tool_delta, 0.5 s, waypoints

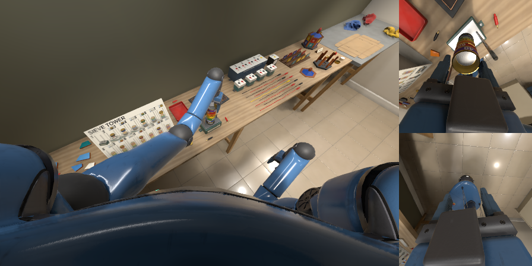R 429 741 200, 0 100 0, 73 0 -68, 69. L 73 630 521, 0 100 0, 94 0 -34, 69. Base. Camera 840, 0 87 48, 100 0 0

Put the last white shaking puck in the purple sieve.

R500500500 L508490455500500502500 B500500500
